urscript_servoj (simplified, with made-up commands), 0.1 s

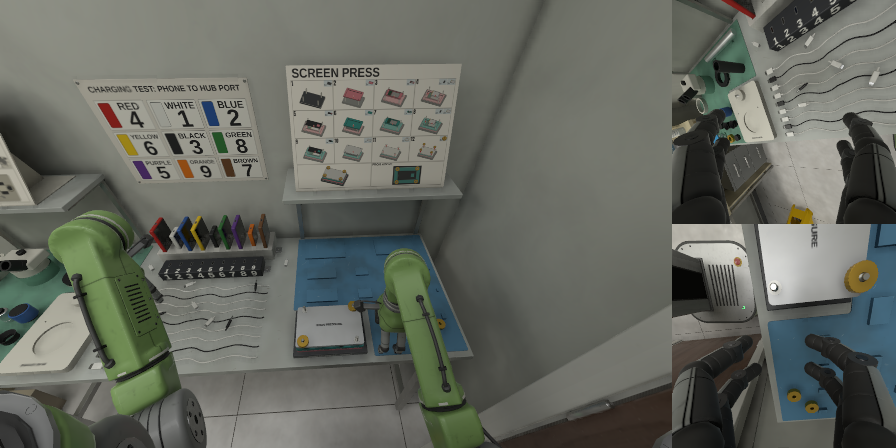R joints -14 -40 88 68 67 -155 80, 403 -116 86, 0 0 -100, 100 2 0, 58, tips 19 -42 147, 18 32 147, -18 32 147, -18 -36 147. L joints 33 -28 94 65 115 132 162, 417 505 223, 19 47 -86, -26 -82 -50, 126, tips 18 74 147, 18 -74 146, -18 -74 146, -18 74 147. Torso joints 666. Base. Camera 115 4 719, 74 3 -67, 4 -100 0
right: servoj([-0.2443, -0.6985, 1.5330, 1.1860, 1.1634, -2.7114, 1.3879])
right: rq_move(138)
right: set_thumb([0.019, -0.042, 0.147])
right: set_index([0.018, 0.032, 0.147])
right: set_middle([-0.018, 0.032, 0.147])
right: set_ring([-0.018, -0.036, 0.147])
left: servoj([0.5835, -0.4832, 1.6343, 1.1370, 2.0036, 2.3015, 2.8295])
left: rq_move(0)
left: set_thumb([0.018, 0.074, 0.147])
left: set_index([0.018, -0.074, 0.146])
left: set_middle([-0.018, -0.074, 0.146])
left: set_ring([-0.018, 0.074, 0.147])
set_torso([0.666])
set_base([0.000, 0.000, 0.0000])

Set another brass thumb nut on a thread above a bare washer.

right: servoj([-0.0841, -0.6433, 1.4057, 1.2727, 1.1931, -2.7593, 0.9268])
right: rq_move(172)
right: set_thumb([0.019, -0.032, 0.147])
right: set_index([0.018, 0.024, 0.147])
right: set_middle([-0.018, 0.024, 0.147])
right: set_ring([-0.018, -0.024, 0.147])
left: servoj([0.5827, -0.4834, 1.6339, 1.1372, 2.0027, 2.3008, 2.8303])
left: set_middle([-0.018, -0.074, 0.147])
set_base([0.000, 0.000, 0.0001])
